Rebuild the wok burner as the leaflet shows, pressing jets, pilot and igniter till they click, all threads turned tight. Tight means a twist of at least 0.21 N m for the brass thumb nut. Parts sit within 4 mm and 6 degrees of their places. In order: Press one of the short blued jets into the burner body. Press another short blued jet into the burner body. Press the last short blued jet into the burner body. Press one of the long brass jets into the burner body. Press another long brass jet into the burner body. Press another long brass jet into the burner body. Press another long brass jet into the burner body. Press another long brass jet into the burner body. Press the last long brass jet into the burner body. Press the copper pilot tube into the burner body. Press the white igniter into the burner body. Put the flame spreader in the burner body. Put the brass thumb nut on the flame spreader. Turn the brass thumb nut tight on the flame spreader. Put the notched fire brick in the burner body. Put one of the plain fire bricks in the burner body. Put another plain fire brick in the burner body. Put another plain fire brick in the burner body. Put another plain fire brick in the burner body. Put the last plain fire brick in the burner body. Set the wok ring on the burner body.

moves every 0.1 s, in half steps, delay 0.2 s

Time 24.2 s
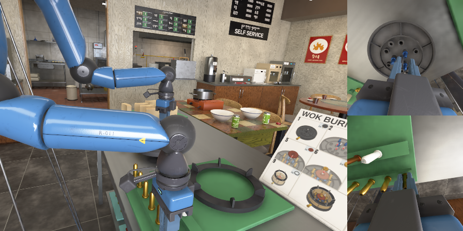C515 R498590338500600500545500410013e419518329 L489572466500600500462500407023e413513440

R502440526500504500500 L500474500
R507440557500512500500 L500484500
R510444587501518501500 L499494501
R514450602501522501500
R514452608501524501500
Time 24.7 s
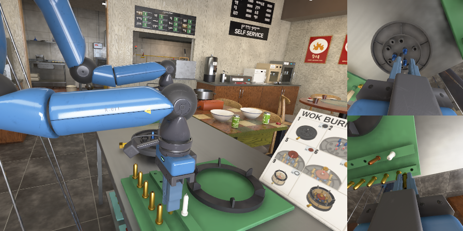C515 R499573349500600500537500407013e421518329 L489566465500600500462500407023e413513440

R513456606501524501500
R512460599501522501500
R509470577500516500500
R506482550500510500500
R504492524
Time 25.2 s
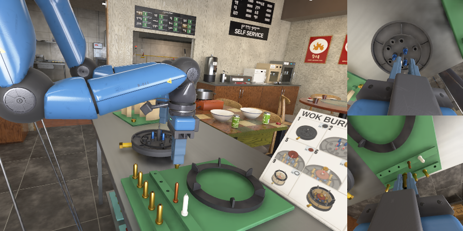C515 R502563374500600500519500402013e432517335 L489566466500600500462500407023e413513440

R501496507503502500500
R500498500
hold
hold
L500500500 B501505501
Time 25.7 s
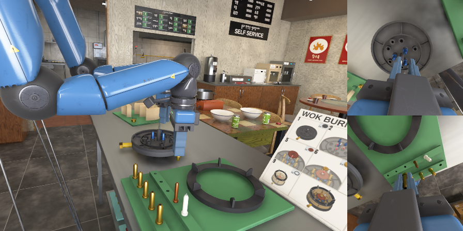C515 R502561379500600500515500401013e435516338 L489566466500600500462500407023e413513440

B502513503
B503523506
B504532508
R497498508497500500500 B506540510
B507547512
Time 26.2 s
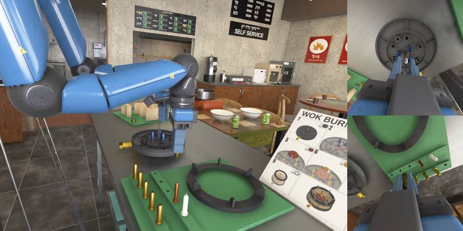C515 R501561386500600501517501401013e434516344 L487566473500600501463501407023e412513446

B507553514
B507557514
B508560515
R499498501 B508562516
B508563516
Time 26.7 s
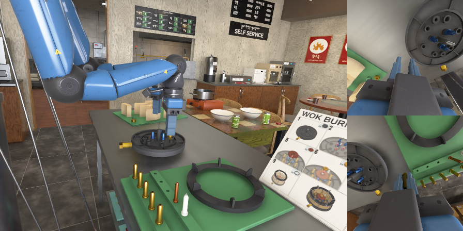C515 R495561421500600500522500402013e431516373 L476566507500600500468500405023e403513473

B508562516
B508559515
B508555514
B507549513
B506543511
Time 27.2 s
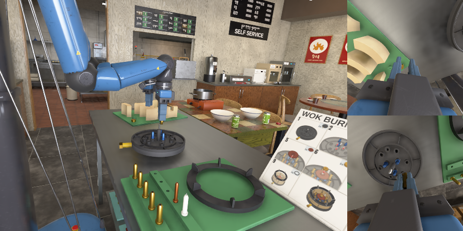C515 R485561462500600499527500404013e424516409 L461567546500600500474500404023e391513508

B505536509
B504527507
B502518505
B501509502
hold
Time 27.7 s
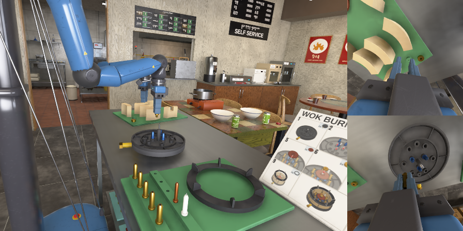C515 R478561485500600499531499405013e419516433 L451567569500600500477500403023e381513530

hold
hold
hold
hold
R497526503
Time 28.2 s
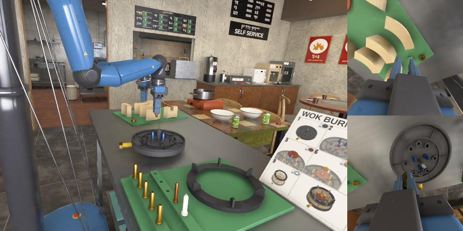C515 R478561485500600500531500405013e418516435 L451566569500600500477500403023e380513532

R499556499
R500568494
R502560496
R500536497
hold
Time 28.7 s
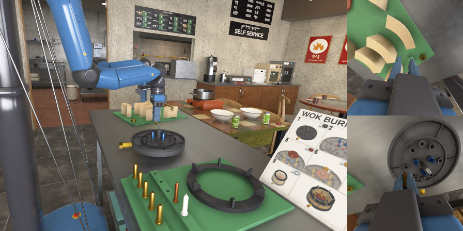C515 R478573486499600499531500405013e417516435 L451566570500600500477500403023e380513532

hold
hold
hold
hold
R500500497
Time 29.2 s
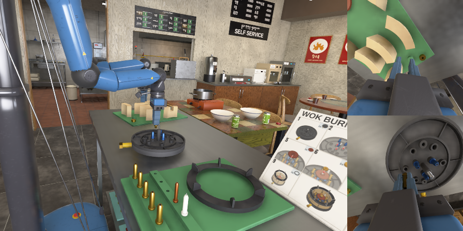C515 R478576486500600500531500405013e417516434 L451566569500600500477500403023e380513532

hold
hold
R500498500
hold
hold
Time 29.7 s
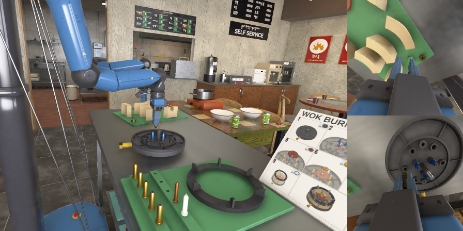C515 R478576485500600500531500405013e417516434 L451566569500600500477500403023e380513532

R501522499
R500544497
R500544497
R500532500
R500526500
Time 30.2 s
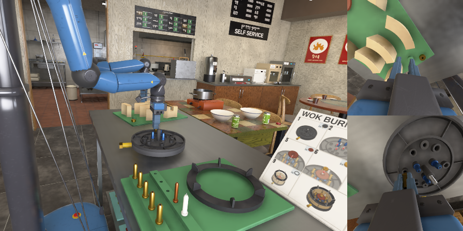C515 R478582485499600500531500405013e417516434 L451566569500600500477500403023e380513532

R500520500
R500506500
R500494500
R499492499
hold
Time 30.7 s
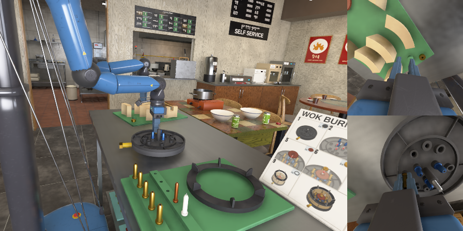C515 R479585485500600500531500405013e418516435 L451566569500600500477500403023e380513532

R500490500
hold
R500492500
R500494500
R500498500499500499510
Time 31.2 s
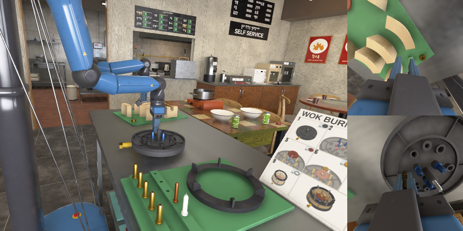C515 R479585485500600500531500405013e417516434 L451566569500600500477500403023e380513532

R500500500500500497509
hold
hold
R499498499
R499480499
R499456499
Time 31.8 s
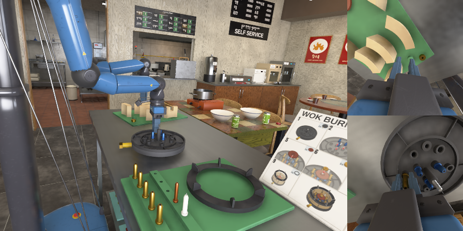C515 R479585485501600500531500405022e417516434 L451566569500600500477500403023e380513532

R499428499
R497410491
R495422466
R492450433500498503514
R490478402500496503500
